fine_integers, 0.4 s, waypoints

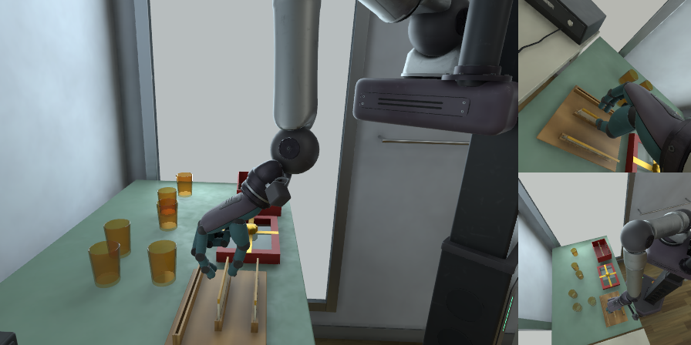R 179 456 899, 0 0 -100, 69 72 0, 19, tips 15 30 124, 23 64 125, 6 64 125, -10 40 66, -22 39 60. Base. Camera -215 745 1210, 70 -66 -28, -68 -74 3
17909,45578,89895,11720,29143,-76,1927,1502,2954,12385,2348,6384,12502,637,6378,12497,-983,3997,6614,-2155,3878,5996,0,0,0

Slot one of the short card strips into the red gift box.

18095,45350,86216,11724,29132,0,1944,1507,2991,12377,2339,6331,12483,615,6323,12463,-955,4000,6660,-2135,3878,6009,-4,-1,0
